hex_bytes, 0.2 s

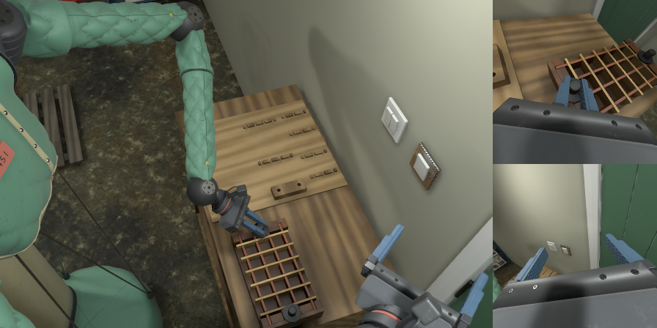R 262 594 264, 63 12 76, 77 -7 -63, 110. L 44 1202 629, 78 57 -25, -31 0 -95, 19. Camera 1285, 0 81 58, 100 0 0

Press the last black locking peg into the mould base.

80C7F07FA8008008000007BD80B827800800800FF8
